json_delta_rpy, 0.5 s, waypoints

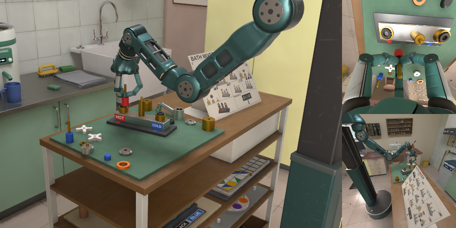R 610 71 135, -1 0 -100, -99 14 1, 3, tips 0 -10 136, 9 5 136, -8 5 136. Base. Camera -417 900 568, 65 -68 -35, -71 -70 4

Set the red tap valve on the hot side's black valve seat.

{"arm": {"position": {"x": 49.0, "y": -31.0, "z": 9.3}, "rotation": {"roll": 0.0, "pitch": -0.6, "yaw": -3.8}, "grip": 0.00, "thumb": {"thumb_x": 0.0, "thumb_y": 9.4, "thumb_z": -7.1}, "index": {"index_x": -13.0, "index_y": -7.5, "index_z": -11.5}, "middle": {"middle_x": 13.3, "middle_y": -8.4, "middle_z": -11.3}}}
